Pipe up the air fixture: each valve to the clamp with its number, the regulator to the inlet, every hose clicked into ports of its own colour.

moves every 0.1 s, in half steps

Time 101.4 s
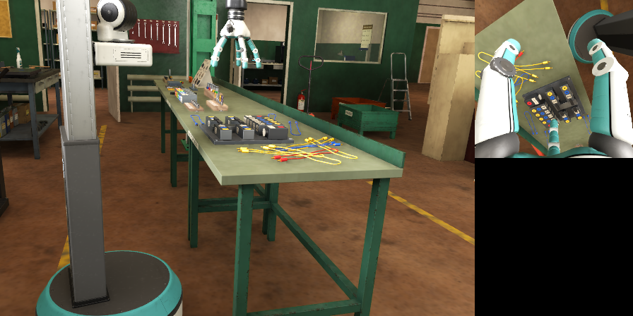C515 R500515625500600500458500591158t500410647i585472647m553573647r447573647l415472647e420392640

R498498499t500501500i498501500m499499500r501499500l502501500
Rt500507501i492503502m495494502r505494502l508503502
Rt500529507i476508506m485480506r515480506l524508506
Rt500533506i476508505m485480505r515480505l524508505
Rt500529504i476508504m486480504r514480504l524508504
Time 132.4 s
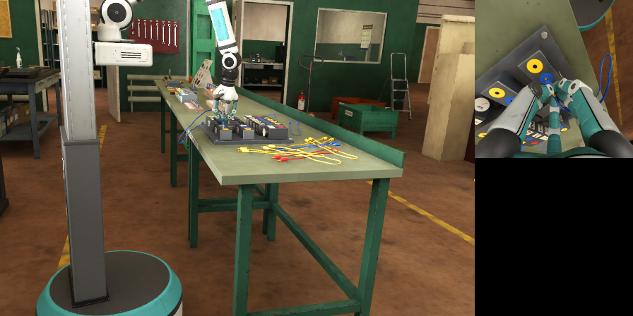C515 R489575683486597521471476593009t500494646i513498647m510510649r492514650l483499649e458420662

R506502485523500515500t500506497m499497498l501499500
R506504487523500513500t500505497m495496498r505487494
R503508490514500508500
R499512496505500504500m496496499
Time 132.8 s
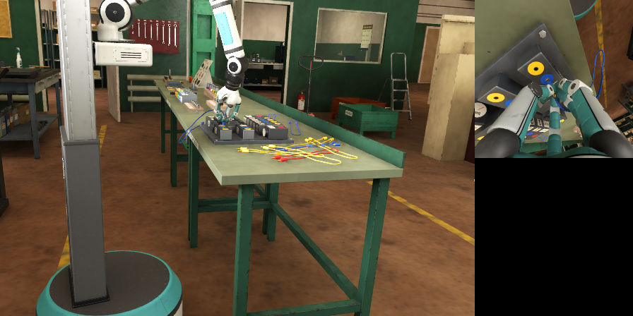C515 R490575682479592532474463589007t500494645i512497647m507510648r492515650l483498649e462425656

Rl501500500
Rt500504498m497496498l501501500
R497508497m495493496
Rm493491494
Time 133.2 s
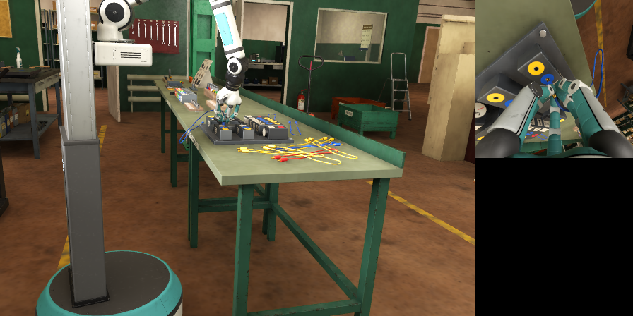C515 R491575682479592533474462589007t500494645i512498647m507509648r492515650l483498649e462425655

Rm491488492
Rt500495501i498499499m500500498r502493496l507498497
R500506500t500490502i501498500m502503498r500495496l505497497
R502504501t500485501i505497500m505507498r497498495l501495496
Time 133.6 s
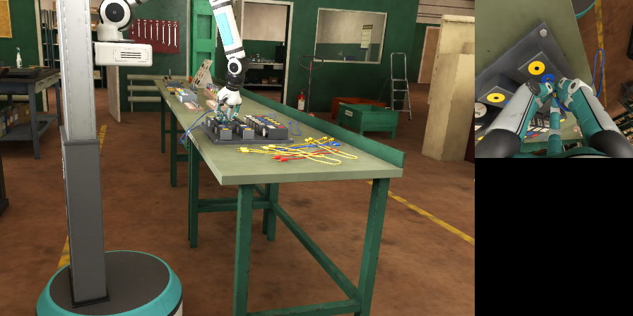C515 R491576682479592533474462589010t500490646i513496647m508509647r493514649l485497648e462425656

R502500499t500486500m504508497l499496496
R499496498498500499500t500494500m504507499r495500497l497497498
R496492501488500492500t500501500m503505499r498502500l497500501
R493492502475500484500m501501501r500502502
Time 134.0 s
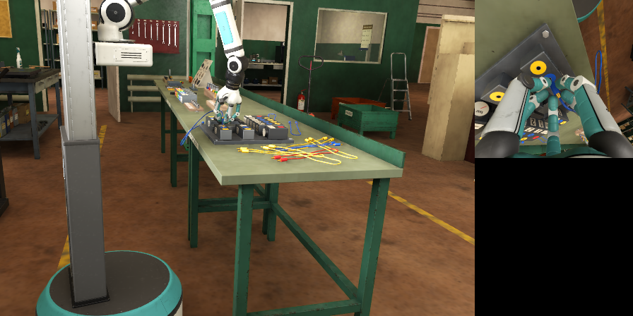C515 R491575682482595527472469591024t500480647i517494647m513518645r488514645l484493645e461424657

R494492505470500481500m499498502
R494492505470500481500
R495492503472500481500m498497501
R497492503474500482500
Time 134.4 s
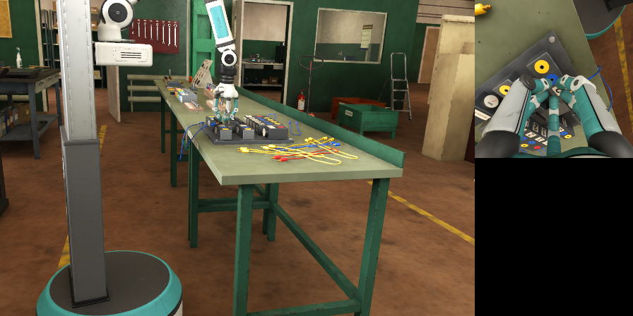C515 R491574682496600506470493595021t500482647i517494647m511515647r489515647l483494646e455418665

R498494501483500487500
R500496500
hold
hold
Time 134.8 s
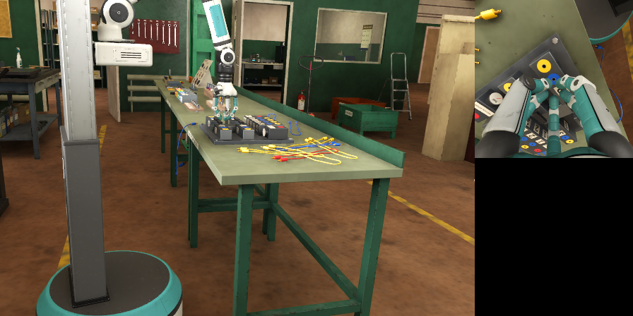C515 R491573683500600500469500595021t500482647i517494647m511515647r489515647l483494646e453417669

hold
hold
Rt500509501i494502500m496495500r504495500l506502500
hold
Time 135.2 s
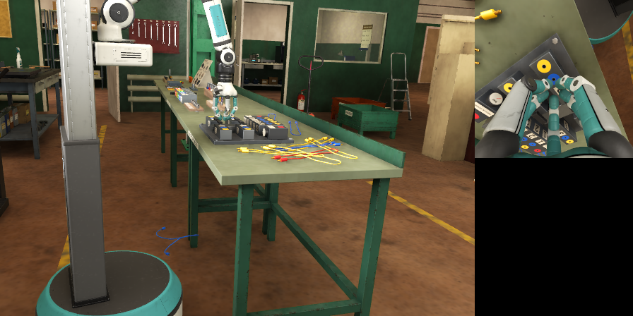C515 R491574683500600500469500595015t500485648i516495647m509513647r491513647l485495647e453417669

Rt500509500i494502500m496495500r504495500l506502500
Ri494502499m496495499r504495499l506502499
Ri495502499
Rt500502499l504501500
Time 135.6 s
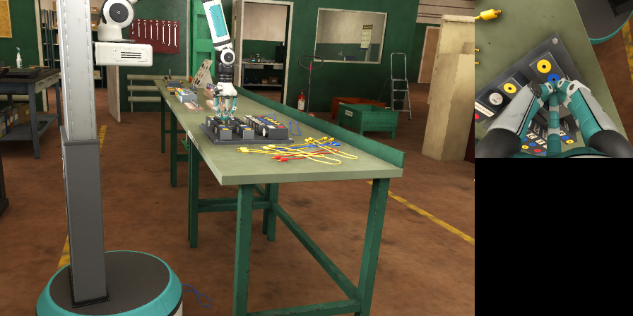C515 R491574683500600500469500595006t500490648i512497648m507509648r493509647l489496647e453417669

Ri496501499m498497499r502497499
Rl504501499
hold
hold
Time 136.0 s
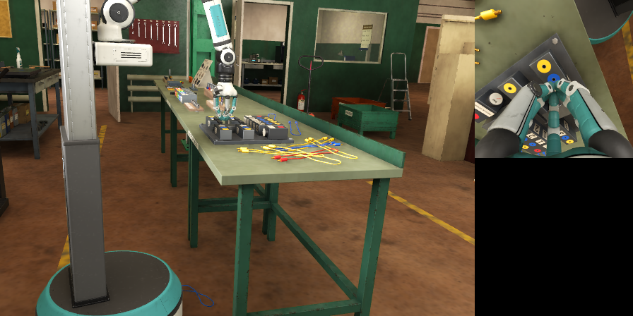C515 R491574683500600500469500595006t500490648i511496648m507509648r493509648l489496648e453417669

hold
R498506499
R498514499
R499518498
R499520498
